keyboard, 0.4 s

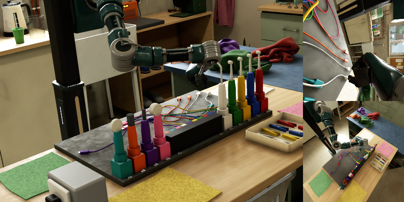R 148 617 1848, 31 82 47, -83 -1 56, 10, tips 15 29 124, 15 65 125, 7 44 74, -10 40 66, -21 39 59. Base. Camera 710, -3 34 94, 100 8 0

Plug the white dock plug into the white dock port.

> d29 f16 w52 k1 q9 x1
